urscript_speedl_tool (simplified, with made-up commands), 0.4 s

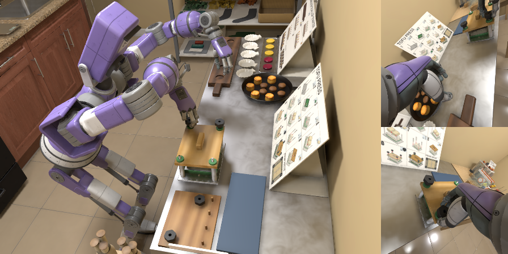R -85 802 974, 0 100 0, 49 0 -87, 33, tips 14 22 125, 24 69 126, 7 71 125, -10 44 55. L 64 785 1297, 0 100 -1, -52 1 85, 42, tips 15 -18 125, 23 -76 125, 6 -75 126, -10 -40 66. Base. Camera 936, -7 65 76, 99 10 0

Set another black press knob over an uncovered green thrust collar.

right: speedl(in_tool([-0.007, 0.015, -0.065, 0.00, 0.00, -0.01]), a=5)
right: rq_move(137)
right: set_thumb([0.002, -0.009, 0.000])
right: set_index([0.000, 0.015, 0.000])
right: set_middle([0.000, 0.012, 0.000])
right: set_ring([0.000, -0.008, 0.016])
left: speedl(in_tool([0.000, 0.000, 0.000, 0.00, 0.00, 0.00]), a=5)
left: rq_move(142)
left: set_thumb([0.000, 0.000, 0.000])
left: set_index([0.000, 0.000, 0.000])
left: set_middle([0.000, 0.000, 0.000])
left: set_ring([0.000, 0.000, 0.000])
set_base([0.000, 0.000, 0.000])
